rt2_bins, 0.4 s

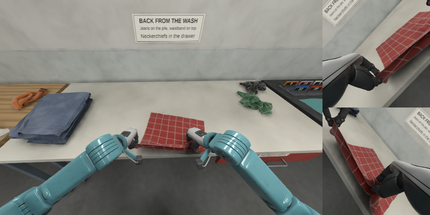R 417 -132 892, 8 3 -100, 94 34 9, 0, tips 14 48 122, 17 59 126, 3 56 125. L 417 124 891, 9 -1 -100, -99 8 -9, 0, tips 16 -46 123, 23 -54 126, 3 -46 123. Base. Head 0 42. Camera 155 1 1358, 74 0 -67, 0 -100 0

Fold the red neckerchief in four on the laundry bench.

0 128 128 128 128 128 128 255 128 128 128 128 128 128 128 128 128 128 128 128 128 128 128 255 128 128 128 128 128 128 128 128 128 129 127 128 128 128
